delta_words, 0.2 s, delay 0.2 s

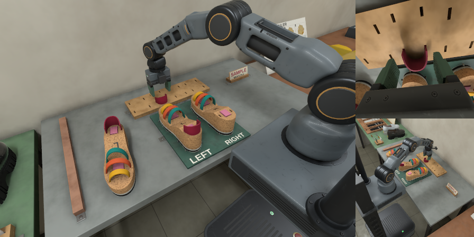R -106 477 753, 0 100 -1, 87 0 50, 69. Base. Camera 555, -3 66 75, 100 5 0

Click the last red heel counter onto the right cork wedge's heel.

R down 22 tipaway 0 B500500500
